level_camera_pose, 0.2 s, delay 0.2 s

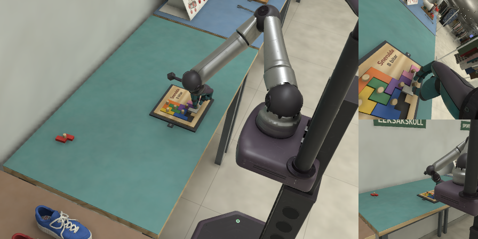R 205 1214 1373, 5 100 0, 46 -3 89, 16, tips 15 31 124, 24 62 125, 7 63 126, -10 41 63, -21 40 57. Base. Camera 1256, 7 69 72, 99 -11 0
R551803593505600500546497589016t500500500i500500500m500500500r500500500l500500500 B500500500

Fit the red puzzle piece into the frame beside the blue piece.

R537795587505600500531498595018t500499500i500502500m500501500r500499502l500499502
